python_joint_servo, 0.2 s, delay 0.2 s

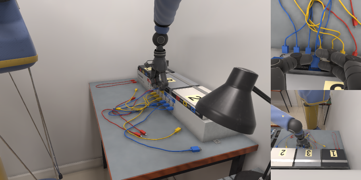R joints 90 67 -108 111 -72 -7 69, 640 -474 107, 2 0 -100, 44 90 1, 8, tips 0 -19 159, 15 8 161, -15 16 160. Torso joints 853. Camera -112 -1038 464, 66 65 -36, 70 -71 -1
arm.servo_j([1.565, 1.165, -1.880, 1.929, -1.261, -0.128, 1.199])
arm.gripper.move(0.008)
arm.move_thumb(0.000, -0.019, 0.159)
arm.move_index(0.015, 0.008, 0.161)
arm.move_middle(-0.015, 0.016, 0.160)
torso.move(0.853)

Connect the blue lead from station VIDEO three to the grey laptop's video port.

arm.servo_j([1.562, 1.164, -1.874, 1.905, -1.252, -0.119, 1.176])
arm.gripper.move(0.000)
arm.move_thumb(0.000, 0.005, 0.142)
arm.move_index(0.015, -0.012, 0.146)
arm.move_middle(-0.015, -0.005, 0.148)
